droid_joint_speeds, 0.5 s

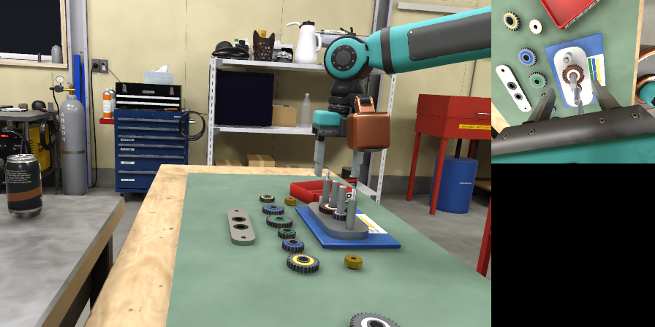R joints 56 6 96 0 78 -126, 434 -545 931, 0 0 -100, -94 33 -1, 69. Camera 951 54 1098, -44 -87 -21, -90 44 5

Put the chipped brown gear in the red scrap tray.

[0.00, 0.04, 0.19, 0.00, -0.23, 0.00, 0.38]
